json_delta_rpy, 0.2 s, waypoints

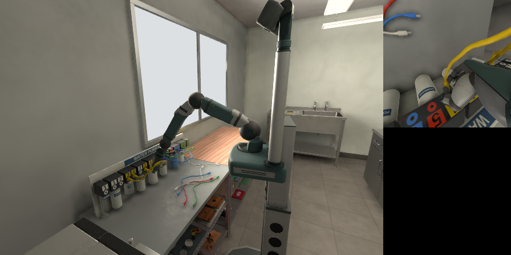R 698 0 177, 60 -54 -59, 5 76 -64, 2, tips 18 34 107, 19 59 108, 7 44 63. Base. Camera -1 1002 768, 36 -90 -25, -93 -37 -4

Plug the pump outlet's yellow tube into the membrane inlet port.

{"arm": {"position": {"x": 5.0, "y": -2.4, "z": 0.5}, "rotation": {"roll": 1.4, "pitch": -4.5, "yaw": -2.1}, "grip": 0.00, "thumb": {"thumb_x": 3.2, "thumb_y": 21.4, "thumb_z": -13.8}, "index": {"index_x": 3.9, "index_y": -20.1, "index_z": -14.5}, "middle": {"middle_x": 0.0, "middle_y": 0.1, "middle_z": 0.0}}, "base": {"forward": -0.2, "left": 0.0, "turn_left": 0.0}}
